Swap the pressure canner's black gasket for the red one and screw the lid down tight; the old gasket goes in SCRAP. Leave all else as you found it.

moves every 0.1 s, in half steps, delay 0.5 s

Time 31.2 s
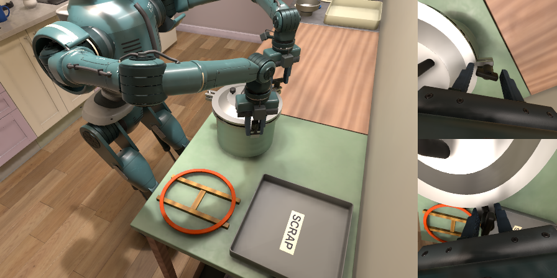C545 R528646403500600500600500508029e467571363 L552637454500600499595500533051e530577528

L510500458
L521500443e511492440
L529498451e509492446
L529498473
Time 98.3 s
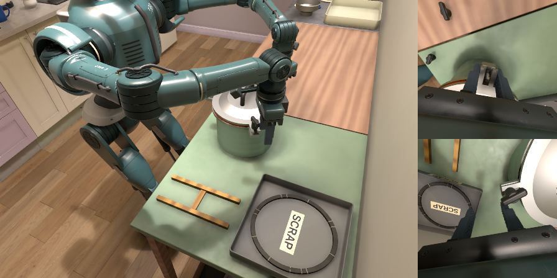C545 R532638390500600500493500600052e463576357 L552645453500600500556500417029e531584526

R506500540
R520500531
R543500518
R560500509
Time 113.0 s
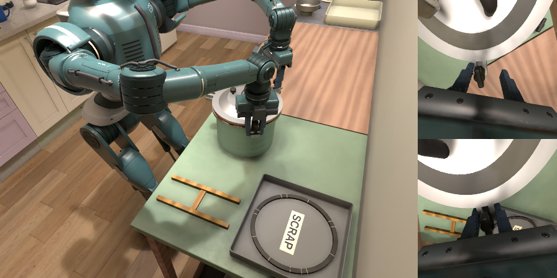C545 R528646403500600500600500508029e467575361 L547637456501600500470500595052e530577529

L539502528
L557502521
L554502507e505496486
L539500490
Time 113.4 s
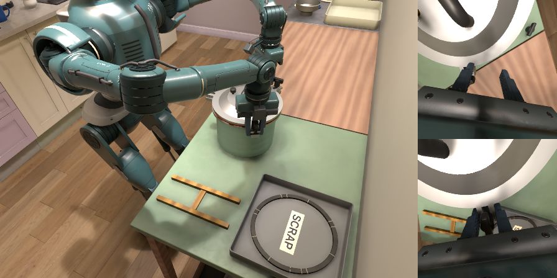C545 R528646403500600500600500508029e467575361 L543637463500600500470500595052e528577537

L525498473
L516500463
L502500460
L488500465
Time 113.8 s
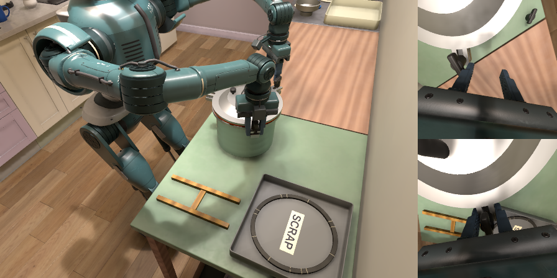C545 R528646403500600500600500508029e466575361 L554637467500600500470500595051e527577538

L463500472
L443500477
L444500491
L461500510
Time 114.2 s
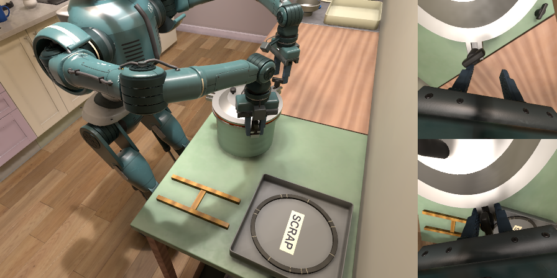C545 R528646403500600500600500508029e467575361 L556637460500600500470500595051e529577531

L476502529
L484502537e488492537
L498500540e488494533
L512500535
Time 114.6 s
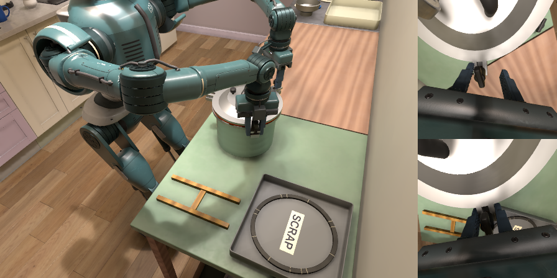C545 R528646403500600500600500508029e467575361 L547637456501600500470500595052e530577529

L537500528
L557500523
L556500509
L538502492
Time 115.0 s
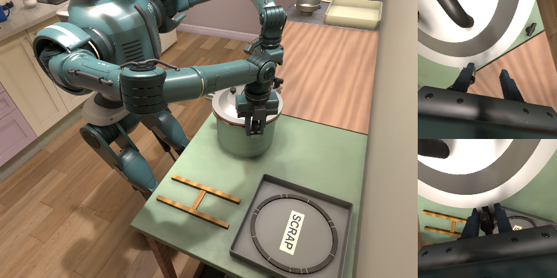C545 R528646403500600500600500508029e467575361 L543637463500600500470500595052e528576536

L524502471
L516500461
L502500460
L488500465
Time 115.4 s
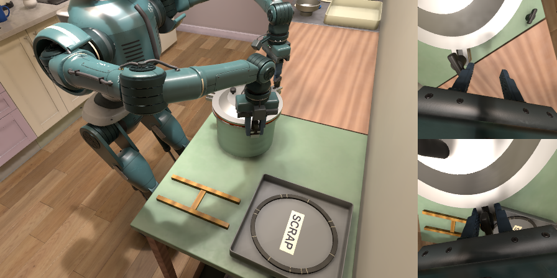C545 R528646403500600500600500508029e466575361 L553637467500600500470500595051e527577538

L464500470
L443500477e500490494
L446500491
L463500510
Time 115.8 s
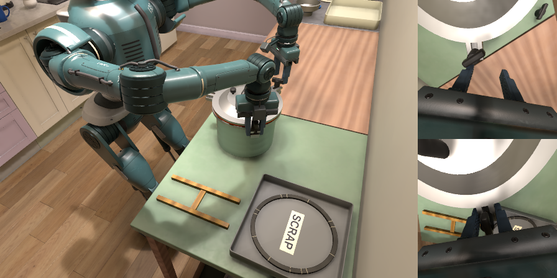C545 R528646403500600500600500508029e466575361 L556637460500600500470500595051e529578531

L476502529
L484502539
L496500540
L512500535
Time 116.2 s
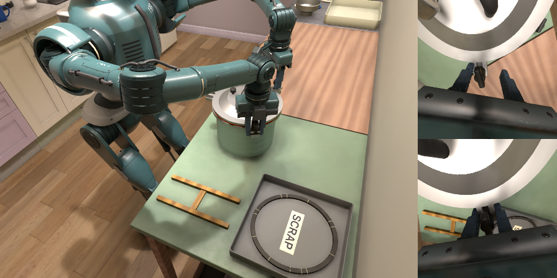C545 R528646403500600500600500508029e467575361 L547637456500600500470500595052e530576529

L539500528
L557502523
L554502509
L539500490
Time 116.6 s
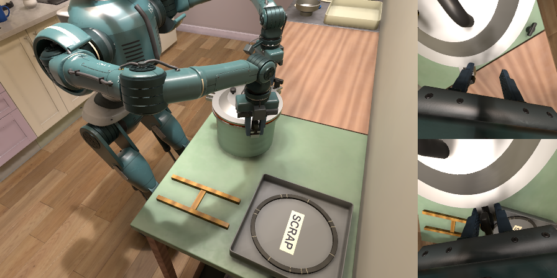C545 R528646403500600500600500508029e466575361 L543637463500600500470500595052e528577537

L524500471
L516500461
L504500460e510492462
L494500468
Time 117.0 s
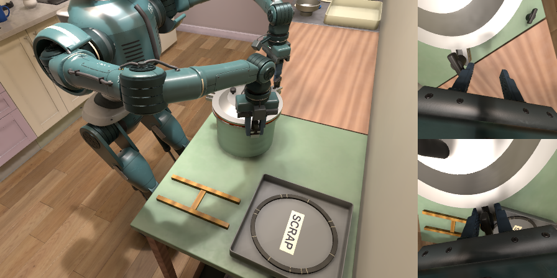C545 R528646403500600500600500508029e466575361 L553637467500600500470500595051e527578538

L491500482
hold
hold
hold
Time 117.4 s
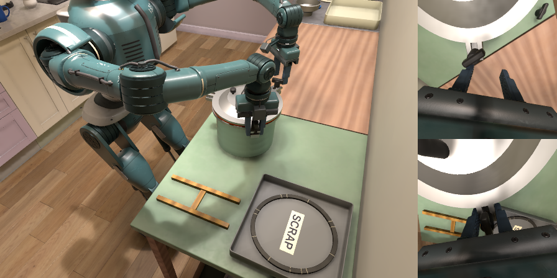C545 R528646403500600500600500508029e466575361 L556637460500600500470500595051e529577531

L500488500
L500476500
L500466500
L498466502500502500500
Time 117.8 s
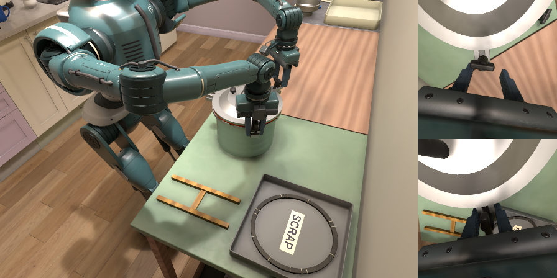C545 R528646403500600500600500508029e466575361 L555637458500600500470500595051e530577529

L488464507500514500500
L471468517500530500500
L444480531500556502500
L420492544500578502500e481500557
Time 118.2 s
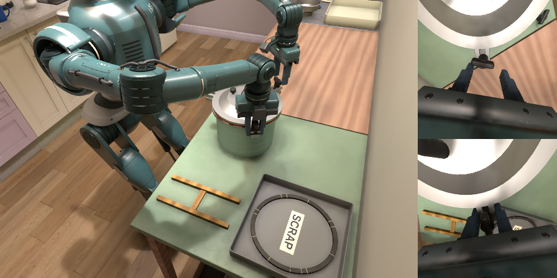C545 R528646403500600500600500508029e467575361 L555633458500600500470500595051e530575529

L407498549500590502500e474498567
L405500551500592502500
L405502551500592502500
L407504551500592500500
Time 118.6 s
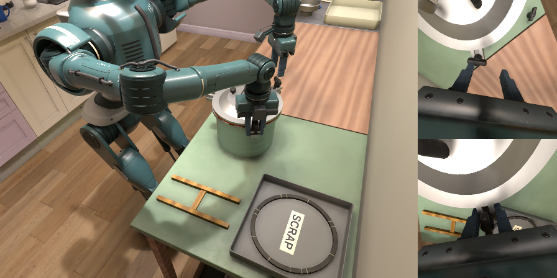C545 R528646403500600500600500508029e467575361 L549627462500600500493500600051e528574534

L411520547500588500500
L422542544502578502500
L444570531502556502500e485526527
L467592518502532502500e493528516
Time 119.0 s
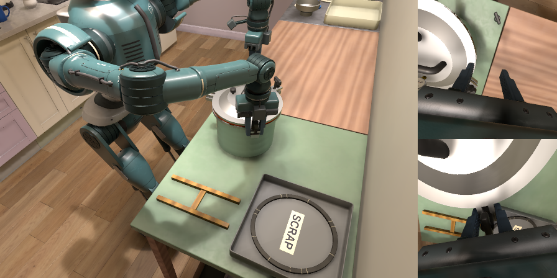C545 R528646403500600500600500508029e466576361 L529627473500600500556500583051e522574548

L485604509500514502500
L496606504500504500500
L500602502
L498596502
